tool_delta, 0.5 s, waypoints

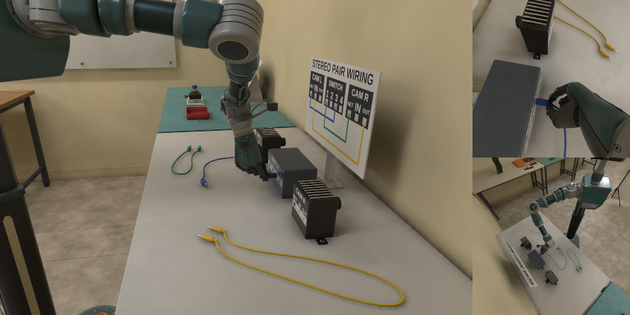R 83 412 907, 39 81 44, -6 50 -87, 0, tips 22 56 117, 23 72 125, 5 40 64, -10 38 58, -21 38 54. Base. Camera 463, 0 37 93, 100 0 0

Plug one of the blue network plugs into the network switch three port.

R502500501501501499500t508496502i501493499m500500500r499500501l501500500 B500500500
